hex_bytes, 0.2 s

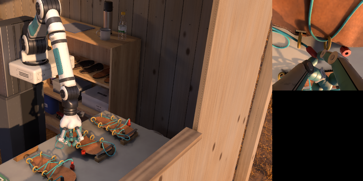R -247 918 1311, 4 98 -18, 19 -19 -96, 37, tips 0 26 108, 9 -2 148, 16 22 108, -16 21 108, -8 -2 147. Base. Camera 975, 3 43 90, 100 -7 0

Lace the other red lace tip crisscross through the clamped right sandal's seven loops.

8198337E87F78137CAC46800800800800800800800800800800800800800800800800800800
